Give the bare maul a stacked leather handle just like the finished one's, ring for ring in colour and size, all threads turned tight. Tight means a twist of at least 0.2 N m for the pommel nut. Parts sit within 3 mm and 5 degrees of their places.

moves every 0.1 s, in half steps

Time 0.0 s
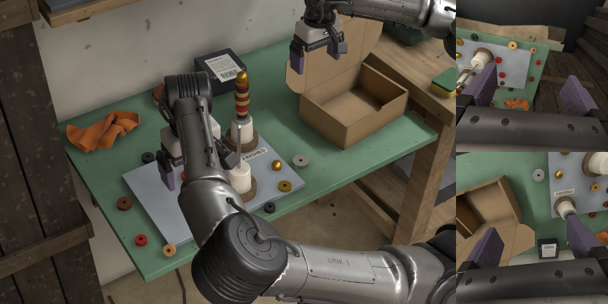C544 R548721556500600500415500447094e626689537 L482713459500600500415500447094e503673380

hold
B500505500
B500518500
B500534499
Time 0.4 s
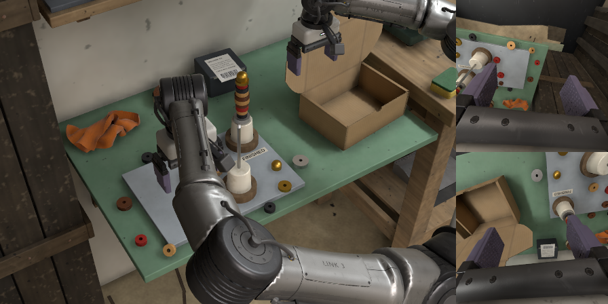C544 R545721554500600500415500448094e624689535 L479713457500600500415500447094e500673379

B500547499
B500551499
B500547500
B500536500
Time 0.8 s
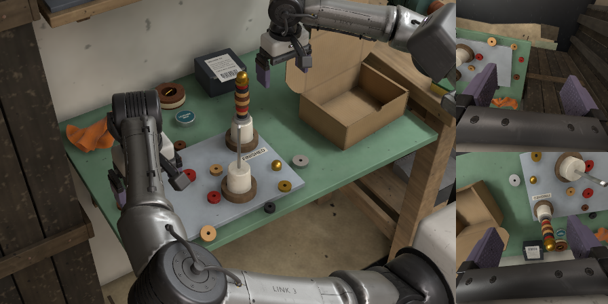C544 R527721543500600500415500448094e607689525 L461712446500600500415500448094e483673368

B500520500
hold
hold
hold
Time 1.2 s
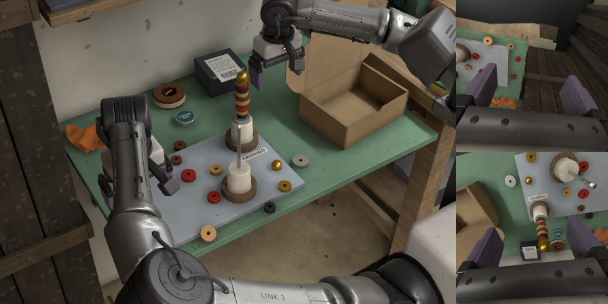C544 R525721542500600500415500448094e603689522 L459713445500600500415500448094e479673366

hold
hold
hold
hold
hold
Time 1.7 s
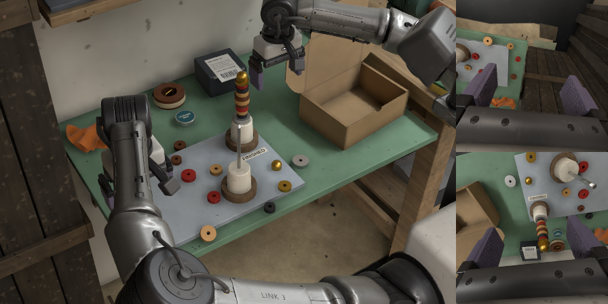C544 R525721541500600500415500448094e603689522 L459713445500600500415500448094e479673366

L497498501503500502500
L493496503507498504500
L489494505510496507500
L486490507514496512500
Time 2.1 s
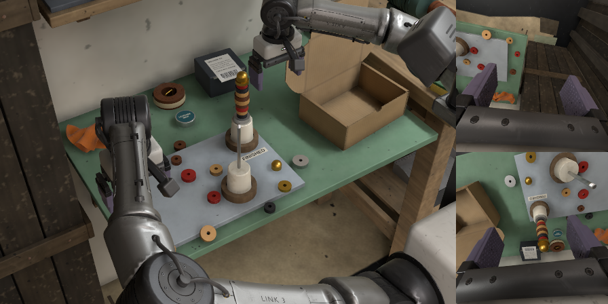C544 R524721541500600500415500448094e603689522 L457712445496600505416500446094e479674365

L482486509521496516500e504504479
L479480510524496518500e506506473
L475474512528496519500e506510470
L473468516533494522500e505514467
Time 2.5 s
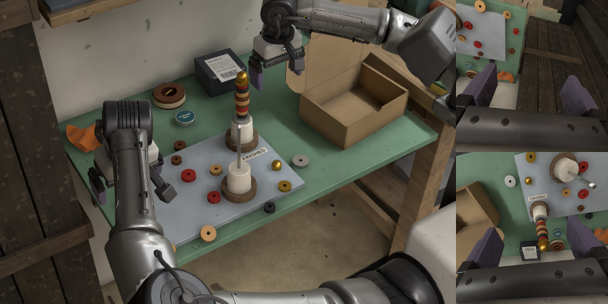C544 R524721541500600500415500448094e603689522 L453708448484597521417499444094e480675360

L472462517538494526500e504518465
L473452518542498528500e506522463
L475442519545500530500e506524463
L477434521548500532500e506524463
